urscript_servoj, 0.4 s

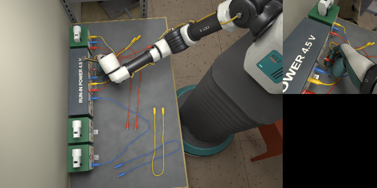R joints 14 27 72 -1 -84 131, 436 -536 40, 44 -1 -90, -58 -77 -28, 0, tips 20 36 106, 21 56 108, 6 45 62, -10 43 56, -22 42 50. Torso joints 418. Base. Camera 548 -57 1094, -18 -22 -96, -77 64 0
servoj([0.2409, 0.4747, 1.2638, -0.0253, -1.4674, 2.2823])
rq_move(255)
set_thumb([0.020, 0.036, 0.106])
set_index([0.021, 0.056, 0.108])
set_middle([0.006, 0.045, 0.062])
set_ring([-0.010, 0.043, 0.056])
set_little([-0.022, 0.042, 0.050])
set_torso([0.418])
set_base([0.000, 0.000, 0.0000])

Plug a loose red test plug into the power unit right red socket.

servoj([0.2587, 0.4746, 1.2281, -0.0143, -1.4517, 2.2460])
rq_move(254)
set_thumb([0.022, 0.048, 0.100])
set_index([0.021, 0.044, 0.099])
set_little([-0.022, 0.042, 0.051])
set_base([0.000, 0.000, 0.0002])
